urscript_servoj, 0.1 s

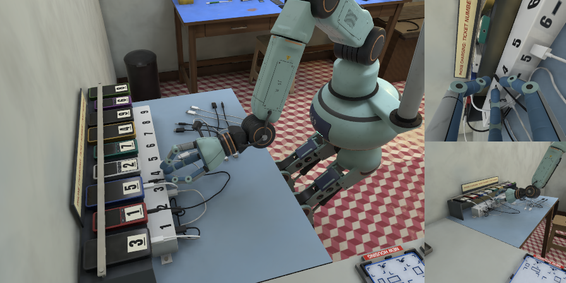R joints -29 40 105 -148 54 -5, 632 264 79, 96 7 -27, -28 20 -94, 18, tips 0 -17 147, 14 9 146, -14 8 147. Torso joints 203. Base. Camera 659 833 672, -18 -73 -66, -97 24 0
servoj([-0.5128, 0.7049, 1.8281, -2.5893, 0.9358, -0.0938])
rq_move(223)
set_thumb([0.000, -0.017, 0.147])
set_index([0.014, 0.009, 0.146])
set_middle([-0.014, 0.008, 0.147])
set_torso([0.203])
set_base([0.000, 0.000, 0.0000])

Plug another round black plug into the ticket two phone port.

servoj([-0.5124, 0.7103, 1.8305, -2.5966, 0.9330, -0.0620])
rq_move(222)
set_thumb([0.000, -0.017, 0.146])
set_index([0.015, 0.009, 0.146])
set_middle([-0.015, 0.008, 0.146])
set_base([0.000, 0.000, -0.0002])
